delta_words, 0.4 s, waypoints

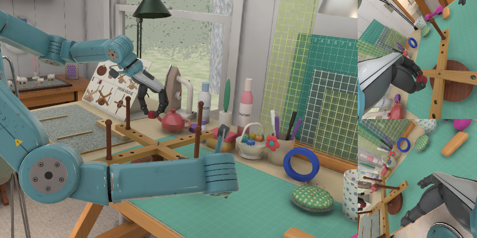R 69 402 790, -50 22 84, 72 64 26, 96, tips 15 -12 123, 21 106 124, 4 106 125. L -70 370 1149, 1 99 11, -100 0 5, 19, tips 15 -30 124, 24 -63 125, 7 -65 125. Base. Camera 573, 2 32 95, 100 -5 0

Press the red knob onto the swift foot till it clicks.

R right 0 L right 23 down 53 near 34 cw 2 close 15t502481494i498509498m500509497 B500500500
